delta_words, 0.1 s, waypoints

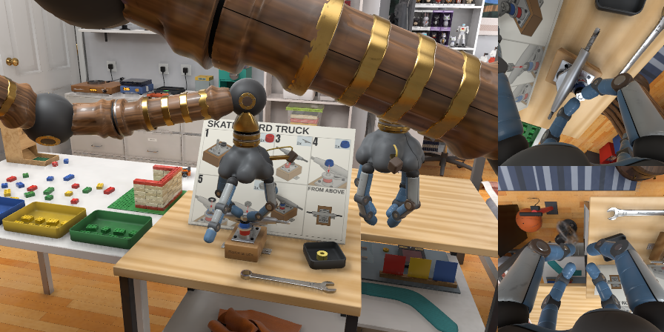R 283 383 794, 0 100 0, -52 0 86, 36, tips 0 -27 179, 28 0 179, 0 28 179, -28 0 178. L -1 447 895, 0 100 0, 86 0 -50, 12, tips 0 15 163, 146 0 158, 0 -16 164, -146 0 158. Base. Camera 543, 1 34 94, 100 -2 0

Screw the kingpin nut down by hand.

R right 0 cw 1 open 1t500500500i499500500m500501500r500500500 L away 1 cw 6 close 6t500498500i500500500m500503500r500500500 B500500500
